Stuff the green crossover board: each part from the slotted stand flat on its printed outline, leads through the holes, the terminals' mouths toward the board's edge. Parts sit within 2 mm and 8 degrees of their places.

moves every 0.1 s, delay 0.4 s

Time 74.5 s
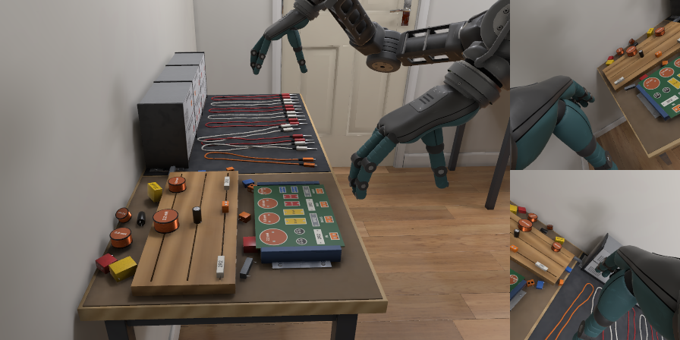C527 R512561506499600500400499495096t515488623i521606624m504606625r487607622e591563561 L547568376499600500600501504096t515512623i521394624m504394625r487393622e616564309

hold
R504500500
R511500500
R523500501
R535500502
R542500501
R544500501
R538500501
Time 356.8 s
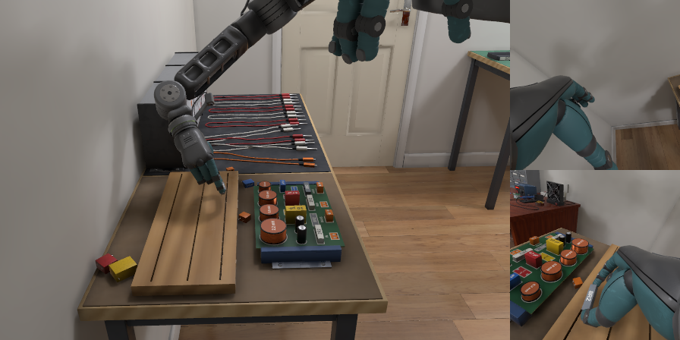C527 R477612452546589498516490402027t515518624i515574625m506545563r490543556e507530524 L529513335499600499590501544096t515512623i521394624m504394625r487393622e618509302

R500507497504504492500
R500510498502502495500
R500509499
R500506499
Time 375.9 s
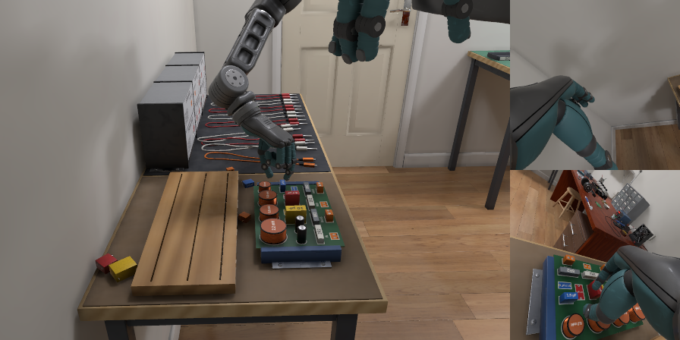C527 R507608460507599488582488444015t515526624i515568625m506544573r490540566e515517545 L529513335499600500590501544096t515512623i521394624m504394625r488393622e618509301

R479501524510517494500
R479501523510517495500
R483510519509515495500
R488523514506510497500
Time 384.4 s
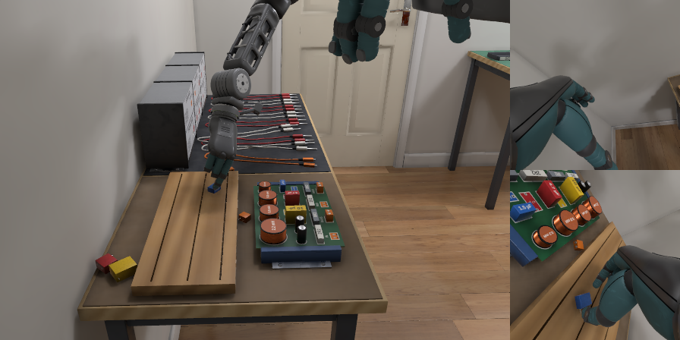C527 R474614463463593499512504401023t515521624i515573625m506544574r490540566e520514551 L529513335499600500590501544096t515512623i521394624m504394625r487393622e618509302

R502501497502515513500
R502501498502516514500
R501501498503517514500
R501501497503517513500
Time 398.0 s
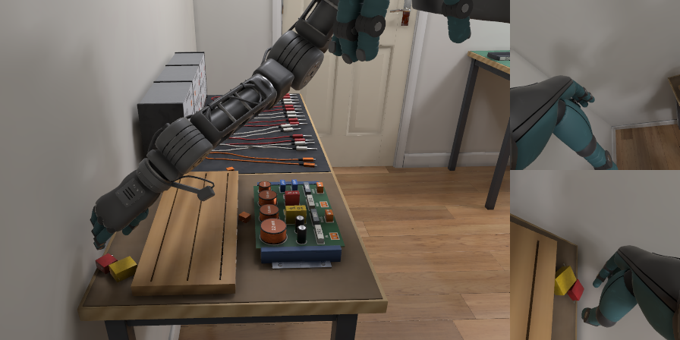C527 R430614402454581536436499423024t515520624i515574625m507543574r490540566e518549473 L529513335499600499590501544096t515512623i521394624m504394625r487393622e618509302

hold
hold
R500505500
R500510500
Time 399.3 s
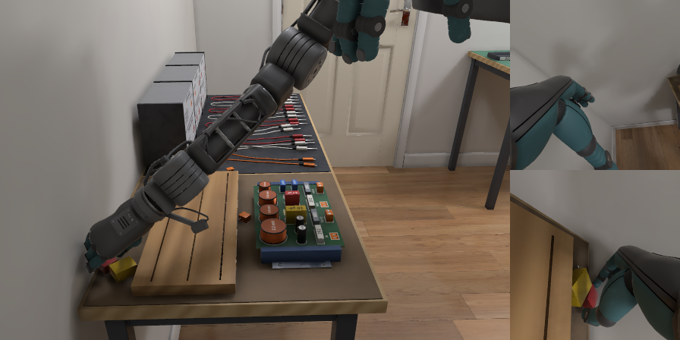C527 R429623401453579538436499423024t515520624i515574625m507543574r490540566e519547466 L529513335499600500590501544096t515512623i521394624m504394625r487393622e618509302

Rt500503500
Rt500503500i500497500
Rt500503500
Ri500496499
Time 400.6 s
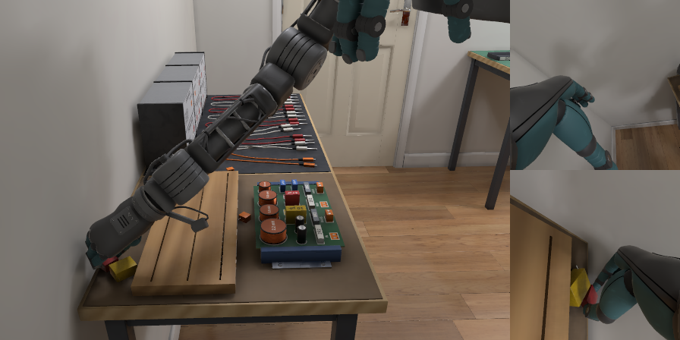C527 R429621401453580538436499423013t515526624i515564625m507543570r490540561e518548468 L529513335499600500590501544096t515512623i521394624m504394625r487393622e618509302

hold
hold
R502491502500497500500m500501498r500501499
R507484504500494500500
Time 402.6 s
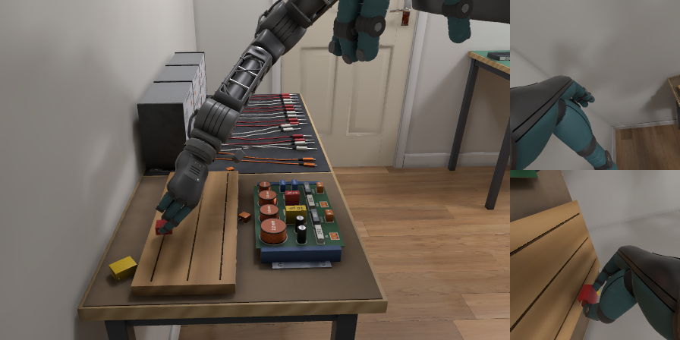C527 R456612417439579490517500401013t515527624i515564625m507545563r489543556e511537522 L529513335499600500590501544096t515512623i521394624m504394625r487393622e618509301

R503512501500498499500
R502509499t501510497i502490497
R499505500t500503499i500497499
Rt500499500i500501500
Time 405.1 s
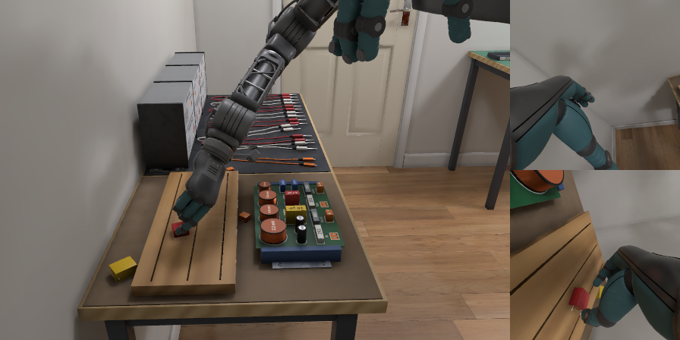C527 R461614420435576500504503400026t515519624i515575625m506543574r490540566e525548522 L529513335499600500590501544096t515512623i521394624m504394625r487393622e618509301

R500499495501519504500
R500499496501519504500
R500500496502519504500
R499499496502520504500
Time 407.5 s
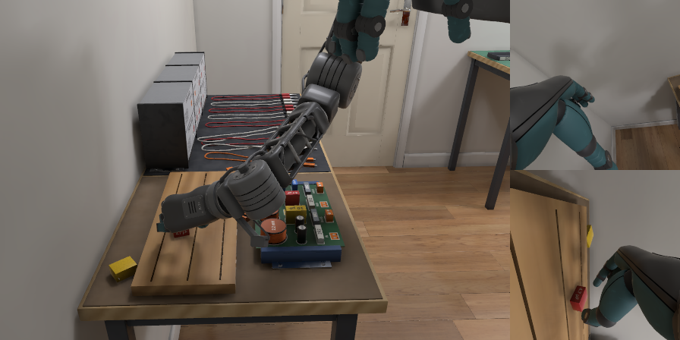C527 R461614418472561574406499466026t515519624i515575625m506543574r490540566e539559468 L529513335499600500590501544096t515512623i521394624m504394625r487393622e618509302

R500512501e495497499
R500507500
hold
hold
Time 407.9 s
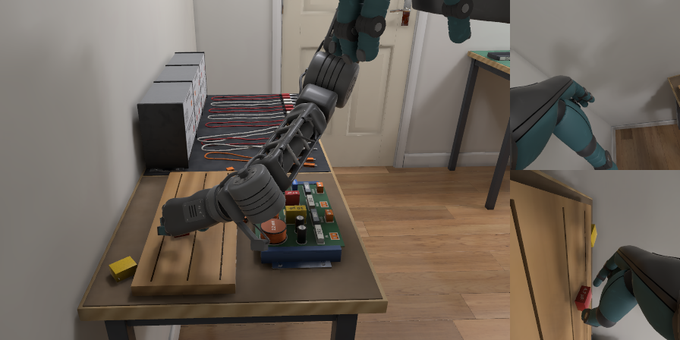C527 R461617418472561574406499466026t515519624i515575625m506543574r490540566e537558468 L529513335499600500590501544096t515512623i521394624m504394625r487393622e618509301

Rt501505500i500495500
hold
Rt500505500
Rt500503500i500495500
Rt500503500
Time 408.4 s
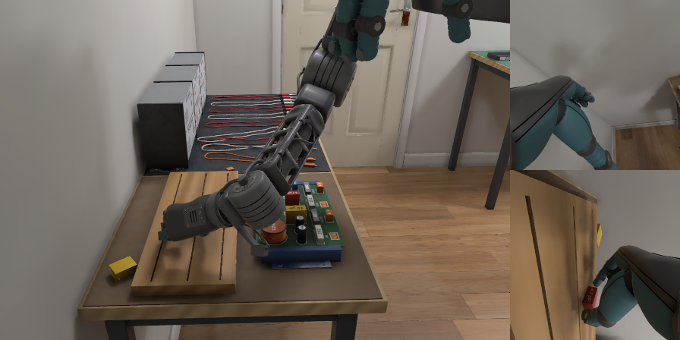C527 R461619418472561574406499466026t515519624i515575625m506543574r490540566e536558468 L529513335499600500590501544096t515512623i521394624m504394625r487393622e618509302

Rt500503500i500496500
Rt500504499i500496499
Rt501509498i501490497m500500497r500500497
Rt501513497i502486496
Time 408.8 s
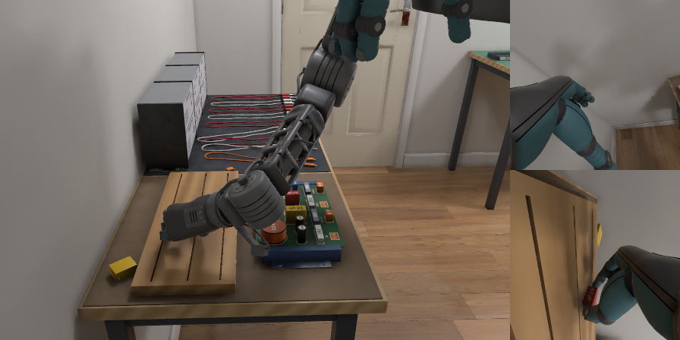C527 R461619418472561574406499466017t515524624i515570625m506543574r490540566e536558468 L529513335499600500590501544096t515512623i521394624m504394625r487393622e618509302

Ri502488497m500500497r500500497
R500498500t501514497i501488497m500500497r500500497
R500493500m500500497
R500489500m500500497r500500497
R500489500t501513497i502487497m500500497r500501497
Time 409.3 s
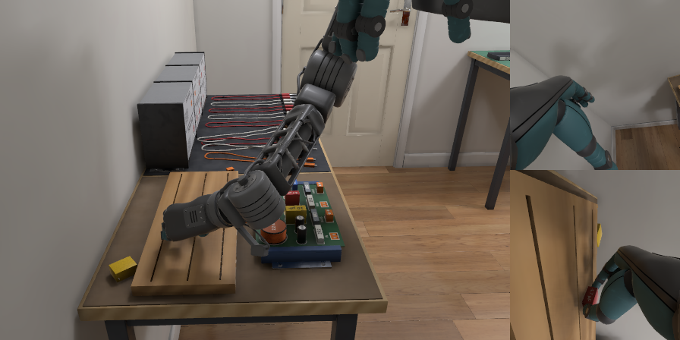C527 R461619418472561574406499466014t515526624i516567625m506543571r490540563e536558468 L529513335499600500590501544096t515512623i521394624m504394625r487393622e618509302

R500492500
Rm500500497r500501498
hold
Rm500501498r500501498
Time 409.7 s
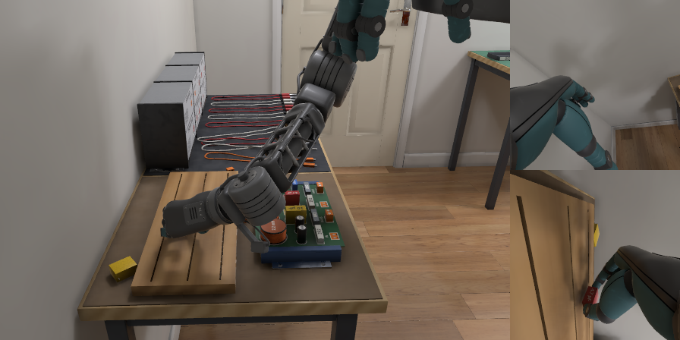C527 R461616418472561574406499466014t515526624i515567625m506543568r490540560e536558470 L529513335499600500590501544096t515512623i521394624m504394625r487393622e618509302

hold
R500498499
R501488500499499499500m500501499r500501499
R503478501499497498500
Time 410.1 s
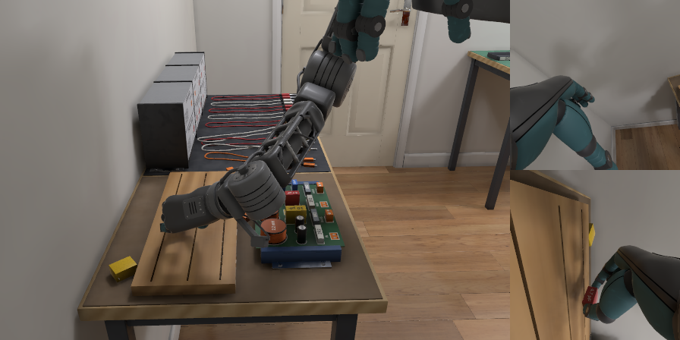C527 R461615418472561574406499466014t515526624i516567625m506544564r490542557e536558470 L529513335499600500590501544096t515512623i521394624m504394625r487393622e618509302

R507480505498492496500
R511488507496487493500
R513494509495484491500
R514496510495483490500
R514498509495483490500
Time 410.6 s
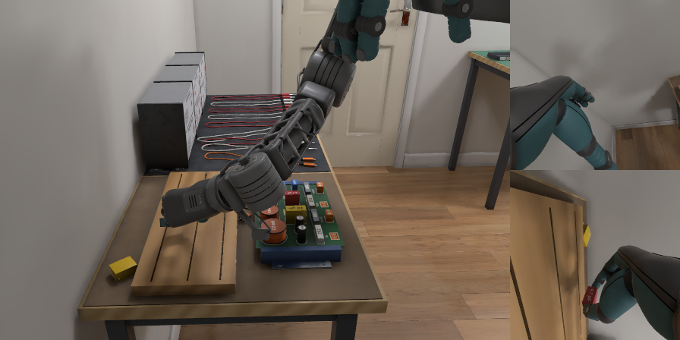C527 R462609419471563573407501463015t515526624i516567625m506545563r490543555e537560475 L529513335499600500590501544096t515512623i521394624m504394625r487393622e618509302

R514498510495483490500
R513498510495483491500e501497539
R513498510495483491500e499495539
R513499510494483490500
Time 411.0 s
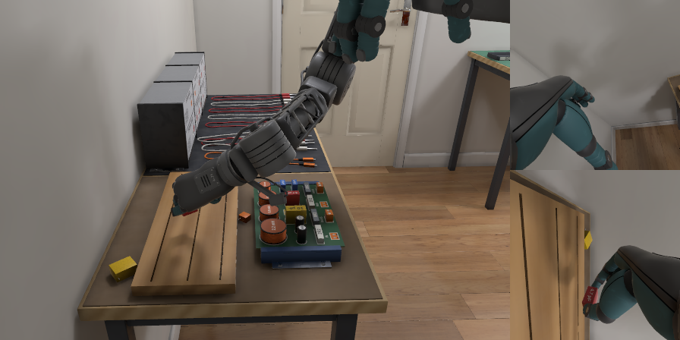C527 R467607422465571561418508443015t515526624i516567625m506545563r490543555e540563492 L529513335499600500590501544096t515512623i521394624m504394625r487393622e618509301

R513499510494483490500
R512498510494483490500
R512498510495483490500
R512498510495483490500
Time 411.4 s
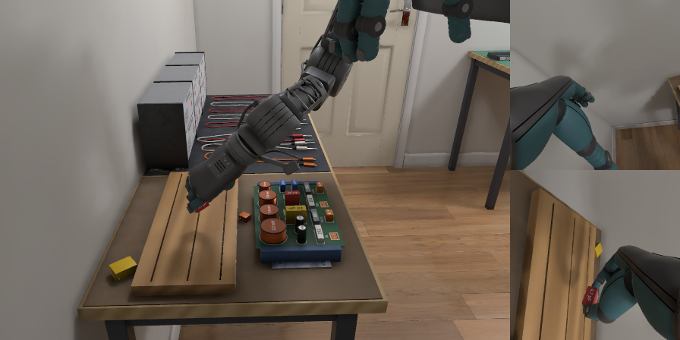C527 R472606425461579546436513424015t515526624i516567625m506545563r490543555e540561507 L529513335499600500590501544096t515512623i521394624m504394625r487393622e618509301

R512499510495483490500
R512499510494483490500
R511499510494483490500
R512498510495483490500
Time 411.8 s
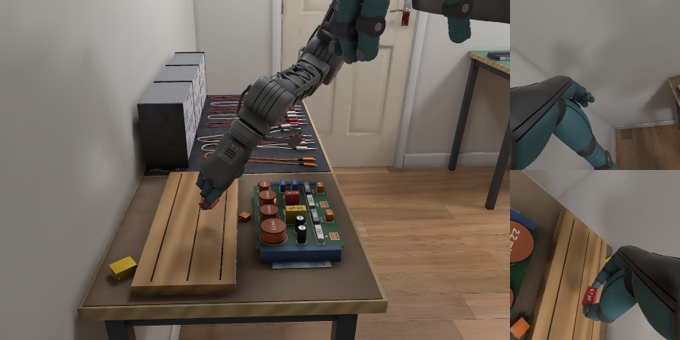C527 R477606428463588531458514410015t515526624i516567625m506545563r490543555e538556521 L529513335499600500590501544096t515512623i521394624m504394625r487393622e618509301

R512498510496483489500
R512498510497483489500
R511499510498483489500
R512500509500482490500
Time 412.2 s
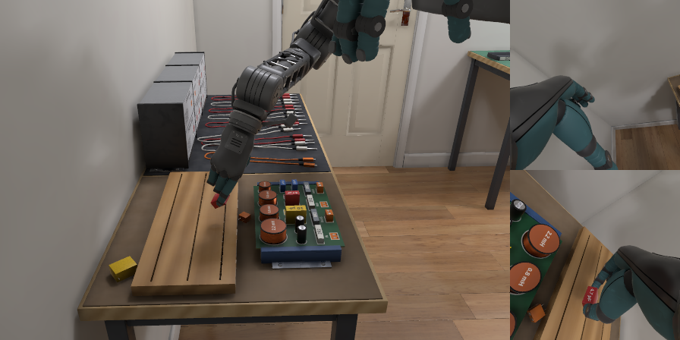C527 R482605432469594516483511402015t515526624i516567625m506545563r490543555e533548532 L529513335499600500590501544096t515512623i521394624m504394625r487393622e618509301

R512499508501482490500
R513498508502482490500
R512498508503483490500
R512499508505482491500
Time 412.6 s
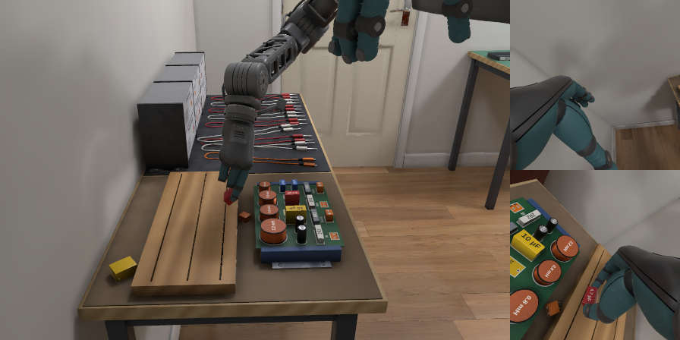C527 R487605435480598506508508401015t515526624i516567625m506545563r490543555e527540537 L529513335499600500590501544096t515512623i521394624m504394625r487393622e618509301

R512499507506482491500
R512499507507482491500
R512499507508483492500
R512499506508483493500
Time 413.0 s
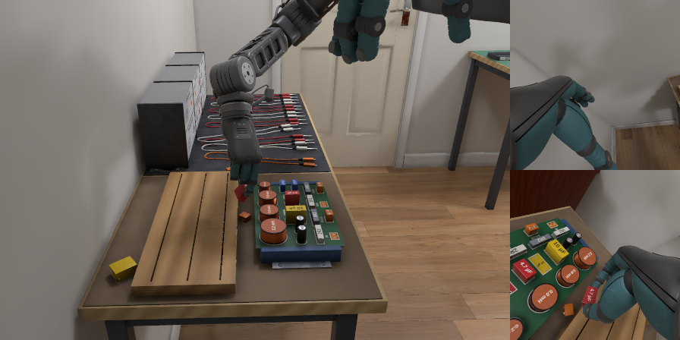C527 R493604438491599506534509406015t515526624i516567625m506545563r490543555e523537536 L529513335499600500590501544096t515512623i521394624m504394625r487393622e618509302

R513499506508483493500
R512499506509483493500
R512499506509483493500
R512499506509483493500
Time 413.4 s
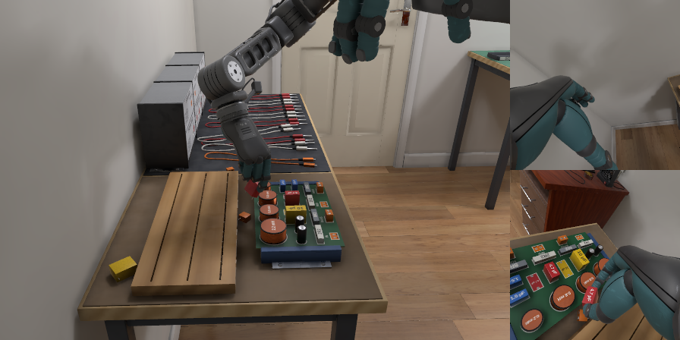C527 R498604442500599515557512419015t515526624i516567625m506545563r490543555e518538531 L529513335499600499590501544096t515512623i521394624m504394625r487393622e618509302

R513500507509483493500
R513500506509483493500
R512499506509483493500
R512499506509483493500
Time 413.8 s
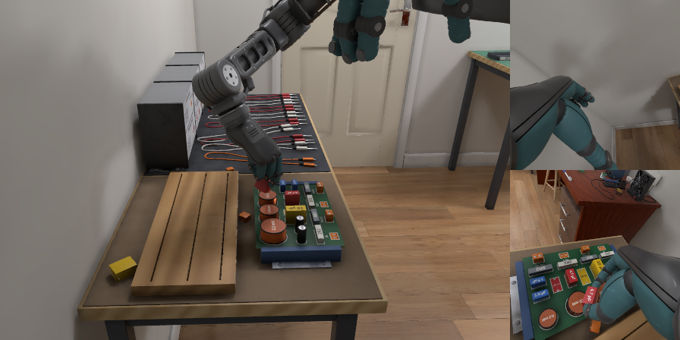C527 R503604445504596527576515437015t515526624i516567625m506545563r490543555e515539524 L529513335499600499590501544096t515512623i521394624m504394625r487393622e618509302

R513499506508483493500
R513500506508483493500e490497482
R514499506509482493500e484491482
R512499507509483493500e482488481
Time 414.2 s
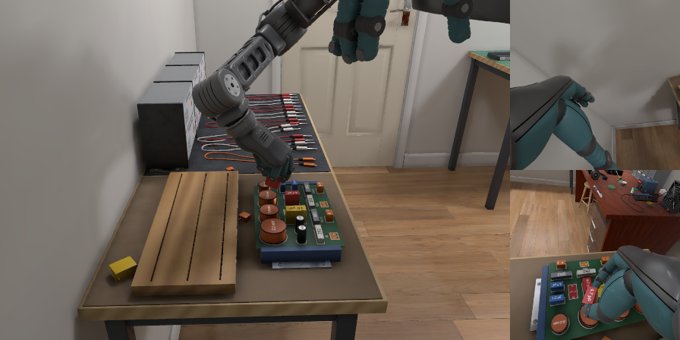C527 R508603448505592540590513459015t515526624i516567625m506545563r490543555e512541516 L529513335499600499590501544096t515512623i521394624m504394625r487393622e618509302

R513501506508484493500e484490480
R511509506507486494500e488493480
R509518505506489495500e492497480
R505521503504494497500e494497483
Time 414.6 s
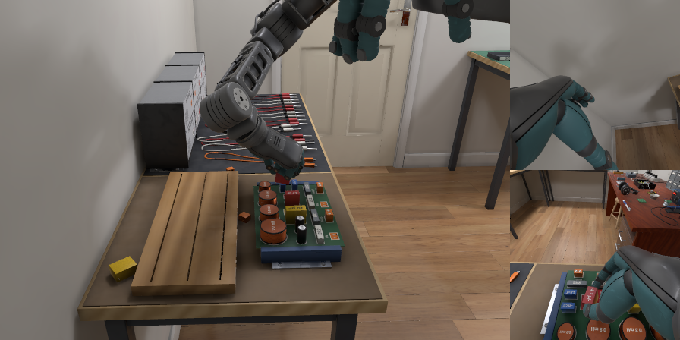C527 R513603451501586551598508484015t515526624i516567625m506545563r490543555e507538509 L529513335499600499590501544096t515512623i521394624m504394625r487393622e618509302

R502518501e495496488
R499512500e497497494
R500507500499500500500
hold
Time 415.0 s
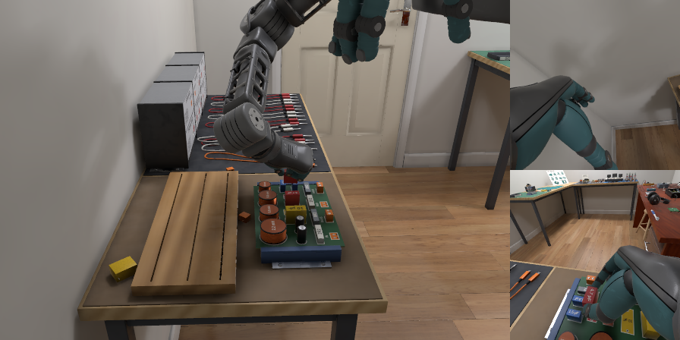C527 R517607453498581559600501502015t515526624i516567625m506545563r490543555e503536501 L529513335499600499590501544096t515512623i521394624m504394625r487393622e618509302

hold
hold
R499500498
R499501497
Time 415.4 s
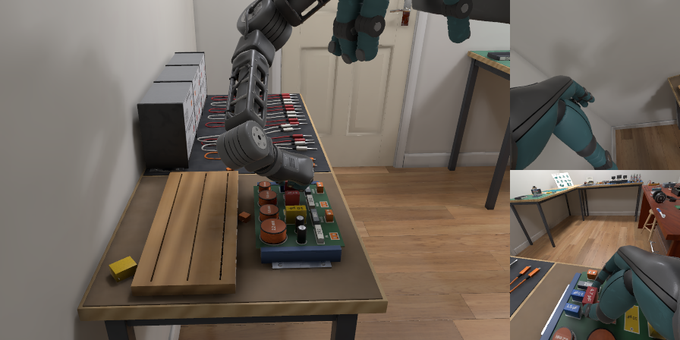C527 R518612453498580559600500503015t515526624i516567625m506545563r490543555e503536500 L529513335499600499590501544096t515512623i521394624m504394625r487393622e618509301

R499501497500499500500
R499502499
hold
R500502500
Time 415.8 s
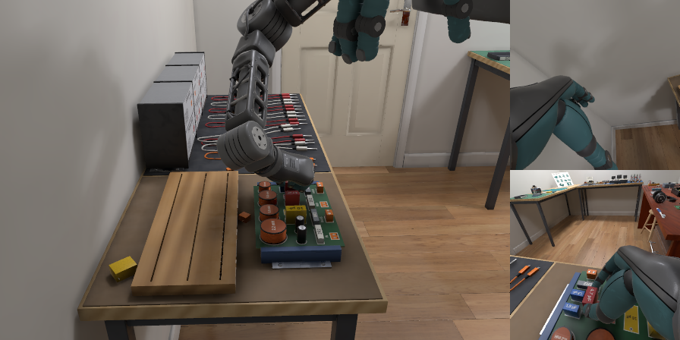C527 R517612453498581559600500503015t515526624i516567625m506545563r490543555e503536499 L529513335499600500590501544096t515512623i521394624m504394625r487393622e618509301

R500502500
R500502500
R500502500
R500502500
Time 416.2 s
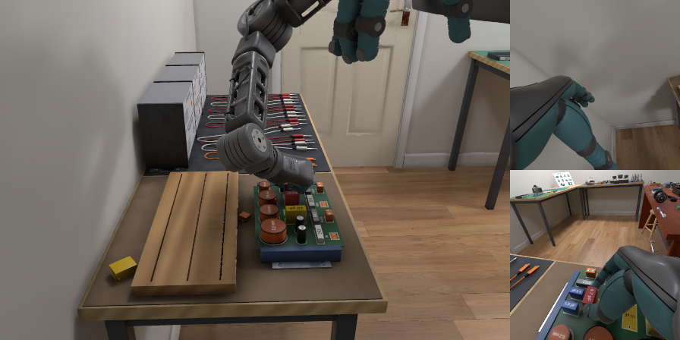C527 R517613453497581559600501504015t515526624i516567625m506545563r490543555e503536498 L529513335499600500590501544096t515512623i521394624m504394625r487393622e618509301

hold
hold
hold
R500501500
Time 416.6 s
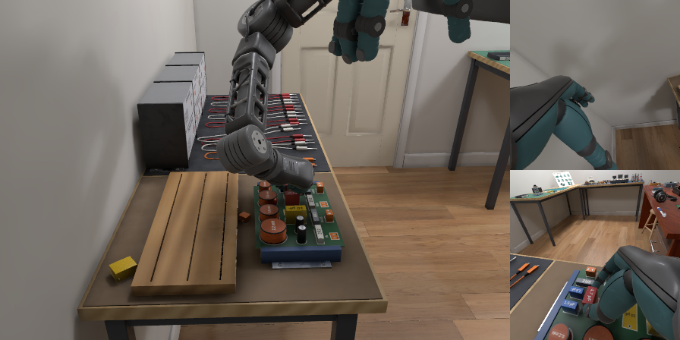C527 R517614453497581559600500504015t515526624i516567625m506545563r490543555e503537498 L529513335499600500590501544096t515512623i521394624m504394625r487393622e618509301

R500503500
R500504500
R500503500t501510498i501491498
Rt500503499i500497499
R500501500t500499500i500501500
Rt500497500i500503500
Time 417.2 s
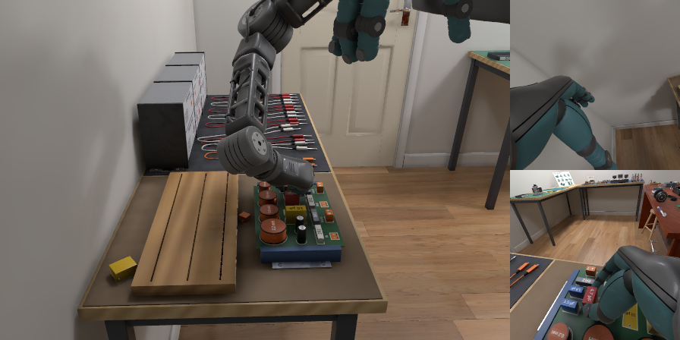C527 R517614453497581559600500504015t515526624i516567625m506545563r490543555e503537498 L529513335499600500590501544096t515512623i521394624m504394625r487393622e618509301

Rt500495500i500505500
Rt500494500i500506500m500499505r500498505
Ri500504500m500500506r500499505
Rt500498500m500500506r500499505
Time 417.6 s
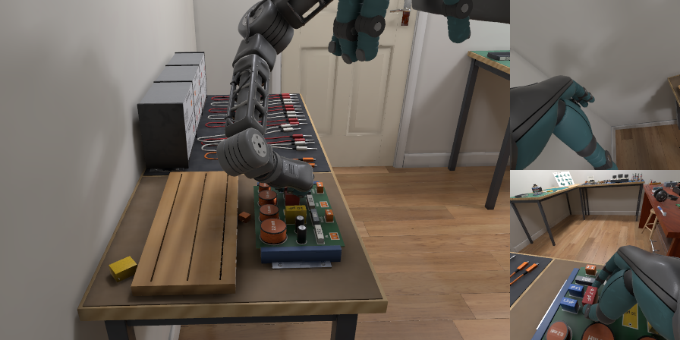C527 R517615453497581559600500504018t515525624i516569625m506545563r490543555e503537498 L529513335499600500590501544096t515512623i521394624m504394625r487393622e618509302

Rm500500506r500499506
Rm500499505
Rr500499504
hold
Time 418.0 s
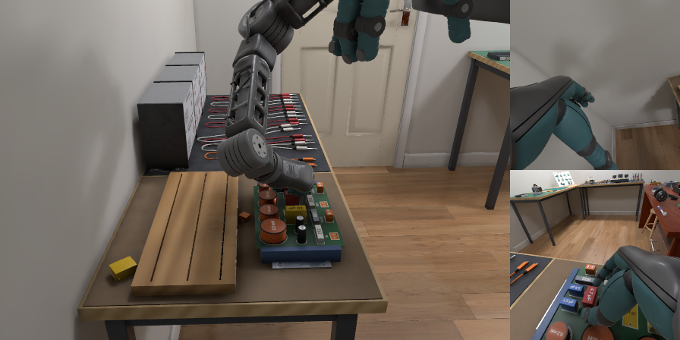C527 R517615453497581559600500504026t515519624i516575625m506545569r490542560e503537498 L529513335499600500590501544096t515512623i521394624m504394625r487393622e618509301

Rm500500501
hold
R499494499500501500500
R497483498500503500500
R491479495498507502500t500495500i500505500
R484485492496512503500
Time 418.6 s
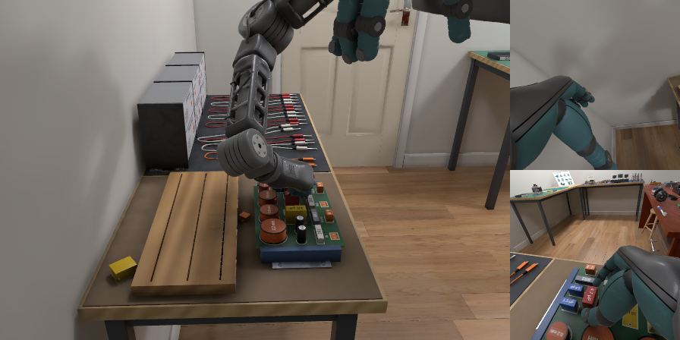C527 R517615453497581559600500504025t515519624i516575625m506544574r490540566e503537498 L529513335499600500590501544096t515512623i521394624m504394625r487393622e618509301

R479494489494517503500
R477499487494519503500
R477501486494519504500t500499500
R477501486494519505500
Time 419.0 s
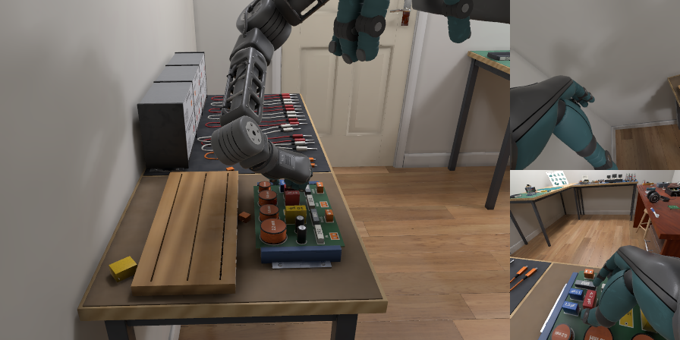C527 R514609451501582557600503495030t515516624i516578625m506544574r490540566e502534501 L529513335499600500590501544096t515512623i521394624m504394625r487393622e618509301

R477500487493519504500
R476500488493519504500
R476501487493520504500
R477501486493520505500
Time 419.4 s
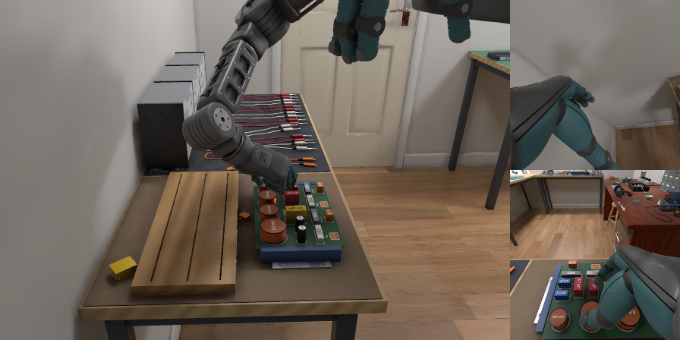C527 R505609445511587548595506468033t515514624i516580625m506544574r490540566e501533504 L529513335499600500590501544096t515512623i521394624m504394625r487393622e618509301

R477501487494519505500e500496508
R477500488494519504500
R477500487494519504500
R478501487494519505500
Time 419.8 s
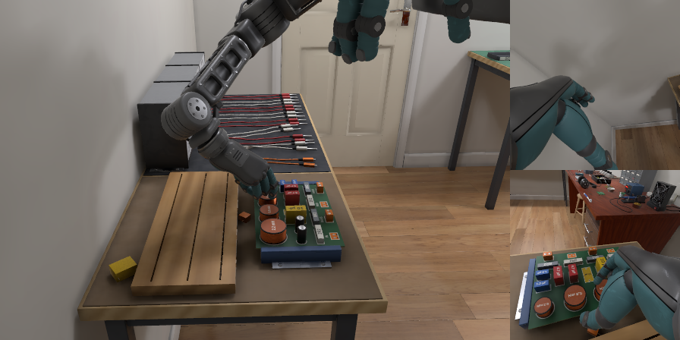C527 R496609439518592536582506443033t515514624i516580625m506544574r490540566e502533507 L529513335499600500590501544096t515512623i521394624m504394625r487393622e618509301

R478501487494519505500
R477500487495520506500
R478501486495520506500
R478501486496519506500
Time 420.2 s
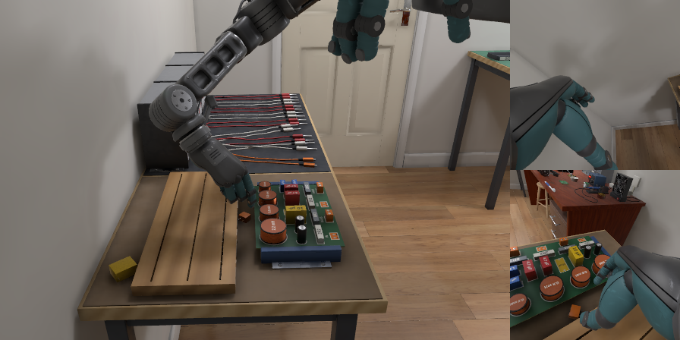C527 R487609433520595523564505423033t515514624i516580625m506544574r490540566e502532510 L529513335499600500590501544096t515512623i521394624m504394625r487393622e618509302

R478501486497519506500
R477500486498520507500
R478501486499520507500
R478501486499519507500e498497501
